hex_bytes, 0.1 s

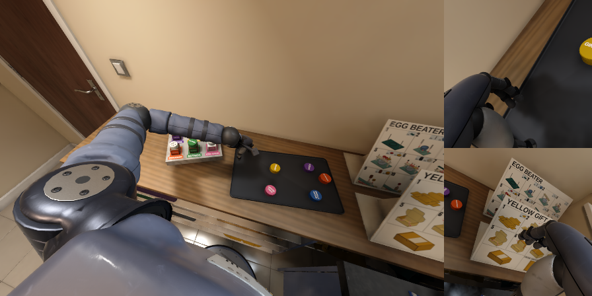R 499 265 -13, 0 100 0, 55 0 83, 96, tips 15 -12 123, 21 106 124, 4 106 125, -13 107 122, -28 104 102. L 108 579 442, 1 100 0, -64 1 -77, 54, tips 15 -12 124, 24 -81 125, 6 -81 125, -10 -40 66, -22 -39 59. Base. Head 34 50. Camera 635, 0 77 64, 100 0 0

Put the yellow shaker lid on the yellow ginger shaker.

80080080080080080000080080080080080080080080080080080080080080080080F7F97F78008008006F7800800800800800800800800800800800800800800800800800769800800
